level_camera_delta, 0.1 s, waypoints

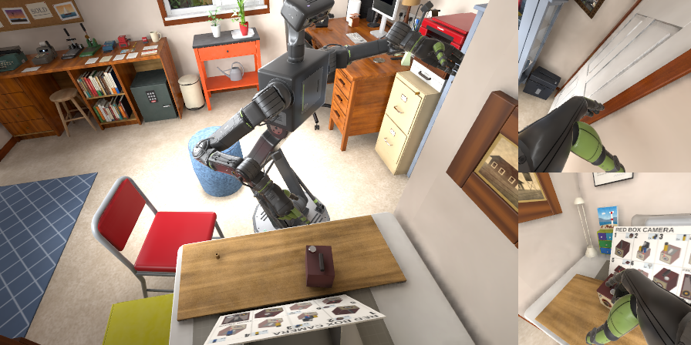R 85 716 550, 66 73 17, 25 0 -97, 62, tips 15 -5 124, 15 99 125, 6 44 74, -10 41 66, -21 39 60. L 598 386 835, 17 20 -96, -94 -26 -22, 96, tips 15 12 123, 21 -106 124, 4 -106 125, -13 -107 122, -28 -104 102. Base. Camera 939, -5 69 72, 100 8 0

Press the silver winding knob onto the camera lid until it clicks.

R497494512501500500501t500500500i500500500m500500500r500500500l500500499 L500500498 B500500500
